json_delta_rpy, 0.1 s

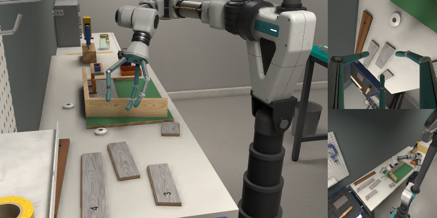R 468 -145 138, 42 44 -80, -91 20 -37, 88, tips 0 -51 199, 44 25 199, -44 25 200. Base. Camera 783 961 614, -35 -85 -40, -93 37 1

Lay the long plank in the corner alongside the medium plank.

{"arm": {"position": {"x": 5.1, "y": 20.2, "z": -15.8}, "rotation": {"roll": -4.2, "pitch": 2.4, "yaw": 0.0}}}
